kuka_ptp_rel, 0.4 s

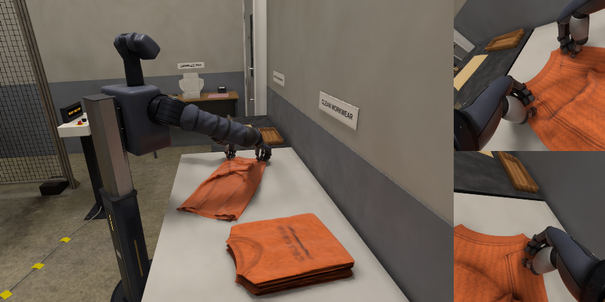R joints 62 27 -82 65 -135 43 -128, 684 -139 842, 0 13 -99, 100 4 0, 12, tips 15 34 124, 21 60 125, 4 60 125, -12 61 122, -27 63 109. L joints 64 20 -94 83 29 -61 89, 592 16 842, 1 -14 -99, -100 -7 0, 12, tips 15 -33 124, 21 -60 125, 4 -60 125, -12 -61 122, -28 -63 109. Torso joints 761. Base. Camera -505 -1146 1499, 63 69 -36, 72 -69 -5

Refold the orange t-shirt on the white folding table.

R: PTP_REL {A1 -0.36, A2 -0.57, A3 -0.13, A4 -1.35, A5 0.14, A6 -0.87, A7 -0.45}
L: PTP_REL {A1 -0.63, A2 -0.33, A3 -0.10, A4 -0.95, A5 -0.50, A6 0.67, A7 0.04}
L: GRIP(11.7)
